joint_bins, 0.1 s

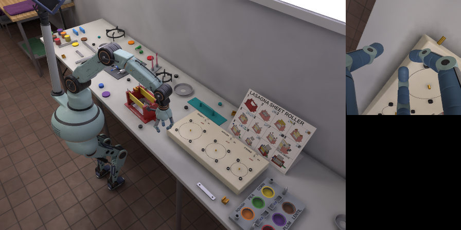R joints 75 39 75 9 64 -76, 151 -576 132, -1 0 -100, 100 -3 -1, 37, tips 0 -41 147, 16 9 147, -17 10 147. Torso joints 261. Base. Camera -577 -1367 1250, 51 51 -69, 70 -71 0

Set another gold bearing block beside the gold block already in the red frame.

128 129 127 128 128 128 67 128 128 128 128 128 128 128 128 128 128 128 127 128
